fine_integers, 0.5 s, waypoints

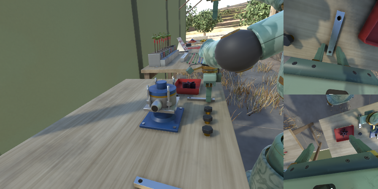R 399 -244 369, 0 0 -100, 0 100 0, 110. L 405 18 19, -1 0 -100, 4 -100 0, 35. Base. Camera 401 707 309, 42 -83 -36, -91 -41 -11
39903,-24399,36887,-2,31416,2,11000,40533,1786,1882,31382,613,-115,3475,0,0,0

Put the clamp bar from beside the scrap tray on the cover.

39896,-24389,36908,-4,31415,2,11000,40559,1743,1292,31409,601,26,0,1,-12,2
